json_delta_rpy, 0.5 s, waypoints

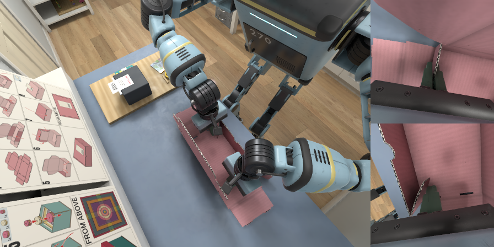R 463 51 23, -6 19 -98, 97 -21 -10, 0. L 562 219 17, 25 -6 -97, -25 -97 0, 2. Camera 723 239 687, -28 -38 -88, -73 68 -6

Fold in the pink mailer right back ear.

{"right": {"position": {"x": 9.3, "y": -78.3, "z": 20.3}, "rotation": {"roll": 8.1, "pitch": -13.4, "yaw": -19.3}}, "left": {"position": {"x": -1.3, "y": -1.2, "z": -15.8}, "rotation": {"roll": 0.1, "pitch": 1.4, "yaw": -0.6}, "grip": 0.00}}
